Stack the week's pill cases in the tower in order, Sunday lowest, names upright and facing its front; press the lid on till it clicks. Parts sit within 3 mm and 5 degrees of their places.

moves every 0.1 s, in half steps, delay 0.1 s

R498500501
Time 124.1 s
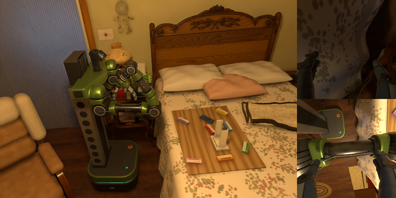C533 R445691549500600500600500495126t500425646i512574647m488574647e494715546 L475841683580554525441579518126t500575645i512426647m488426647e356786655

L497498488492500502500
L495498468480502504500
L495484447468504505500
L498466428459506503500
L503444422459510501500
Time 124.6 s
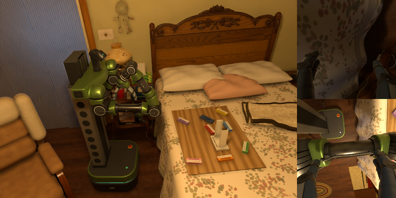C533 R445691549500600500600500495126t500425646i512574647m488574647e494715546 L475839676579559516440579507126t500575645i512426647m488426647e356786655

L504432426462512498500
L504428441470514496500
L502432458480512495500
L502448472489508497500
L500470485493506498500
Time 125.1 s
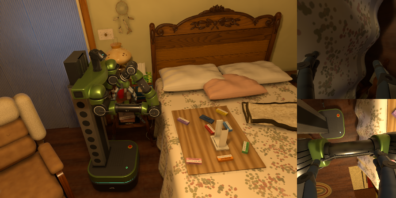C533 R445691549500600500600500495126t500425646i512574647m488574647e494715547 L475827665581559500441580496126t500575645i512426647m488426647e355786655

L500486494
hold
L498498501500500500500
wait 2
R498498501
R498494501 L500494500
